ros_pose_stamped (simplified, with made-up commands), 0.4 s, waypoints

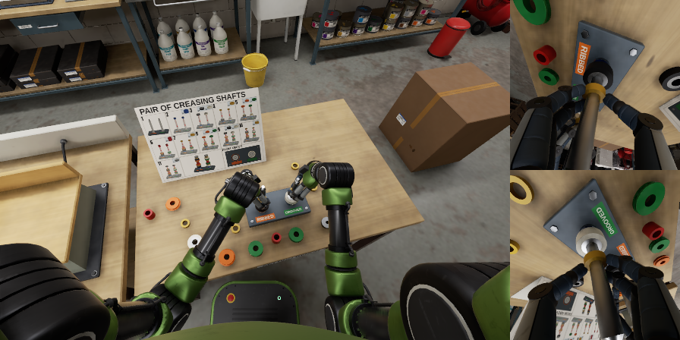R 472 -142 116, -2 42 -91, -96 25 13, 20, tips 0 -19 145, 12 23 147, -12 12 145. L 441 -24 113, 5 -40 -92, 90 42 -13, 22, tips 0 20 145, 12 -21 146, -12 -16 145. Base. Head 0 58. Camera 101 -1 857, 52 0 -85, 0 -100 0
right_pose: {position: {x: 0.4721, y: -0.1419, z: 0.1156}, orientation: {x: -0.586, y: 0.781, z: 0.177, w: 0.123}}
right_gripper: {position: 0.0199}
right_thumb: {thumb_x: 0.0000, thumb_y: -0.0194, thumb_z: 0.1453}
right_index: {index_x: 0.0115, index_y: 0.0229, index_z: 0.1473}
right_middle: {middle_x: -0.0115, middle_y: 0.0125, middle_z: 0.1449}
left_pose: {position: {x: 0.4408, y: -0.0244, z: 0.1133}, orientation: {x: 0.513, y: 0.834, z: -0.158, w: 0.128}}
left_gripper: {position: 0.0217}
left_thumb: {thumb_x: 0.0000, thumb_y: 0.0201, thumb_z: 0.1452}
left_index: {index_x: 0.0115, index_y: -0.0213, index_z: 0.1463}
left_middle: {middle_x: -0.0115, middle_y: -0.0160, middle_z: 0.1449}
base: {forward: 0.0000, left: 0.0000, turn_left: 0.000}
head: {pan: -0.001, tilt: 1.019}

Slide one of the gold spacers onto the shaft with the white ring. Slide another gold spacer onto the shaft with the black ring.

right_pose: {position: {x: 0.4715, y: -0.1415, z: 0.0878}, orientation: {x: -0.585, y: 0.782, z: 0.175, w: 0.125}}
right_gripper: {position: 0.0183}
right_thumb: {thumb_x: 0.0000, thumb_y: -0.0203, thumb_z: 0.1452}
right_index: {index_x: 0.0115, index_y: 0.0220, index_z: 0.1473}
right_middle: {middle_x: -0.0115, middle_y: 0.0130, middle_z: 0.1449}
left_pose: {position: {x: 0.4410, y: -0.0239, z: 0.0874}, orientation: {x: 0.513, y: 0.834, z: -0.157, w: 0.131}}
left_gripper: {position: 0.0076}
left_thumb: {thumb_x: 0.0000, thumb_y: 0.0209, thumb_z: 0.1452}
left_index: {index_x: 0.0115, index_y: -0.0222, index_z: 0.1463}
left_middle: {middle_x: -0.0115, middle_y: -0.0160, middle_z: 0.1441}
base: {forward: -0.0001, left: -0.0003, turn_left: 0.000}
